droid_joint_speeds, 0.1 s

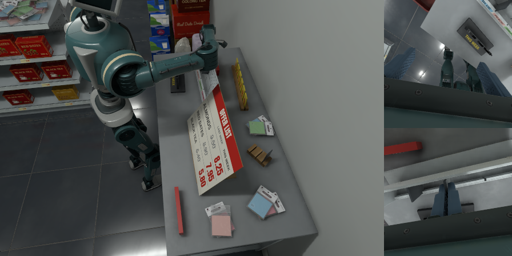R joints 94 17 -106 76 -86 76 83, 537 -71 148, 5 -2 -100, -41 -91 -1, 3. L joints 142 43 -125 103 -54 87 -132, 420 218 379, 0 0 -100, 1 -100 0, 110. Torso joints 486. Base. Camera -87 -885 993, 30 48 -82, 84 -54 0

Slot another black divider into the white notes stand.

[-0.03, -0.01, -0.01, -0.01, -0.02, -0.02, 0.01, 1.00, 0.00, 0.00, 0.00, 0.00, 0.00, 0.00, 0.00, 0.00, 0.000, 0.000, 0.000, 0.00]
